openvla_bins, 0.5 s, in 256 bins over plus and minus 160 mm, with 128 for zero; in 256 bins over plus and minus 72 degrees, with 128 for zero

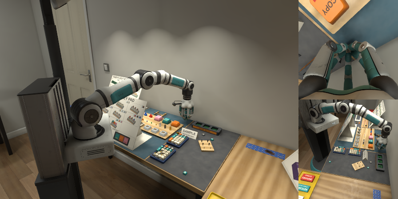R 277 137 1359, 2 94 34, 69 -26 68, 14, tips 0 -15 146, 13 -4 146, 9 13 146, -9 12 147, -14 -4 146. Base. Camera 644, -2 -94 -34

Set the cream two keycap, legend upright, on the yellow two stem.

110 118 89 128 158 139 18 128 128 128 128 128 128 128 128 128 128 128 128 128 128 128 128 128 128
